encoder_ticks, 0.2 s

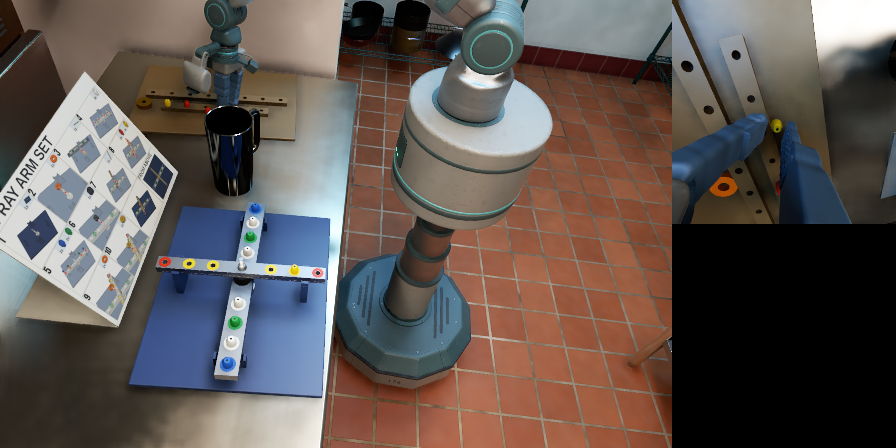R joints 6 54 91 16 34 1, 642 -26 944, 5 15 -99, 34 93 16, 22. Torso joints 342. Base. Camera 266 1017 1777, 2 -65 -76, -98 -15 10
2115,2662,3084,2229,2432,2058,22,342,0,0,2048

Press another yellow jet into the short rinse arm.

2114,2676,3084,2233,2416,2053,22,342,0,0,2048
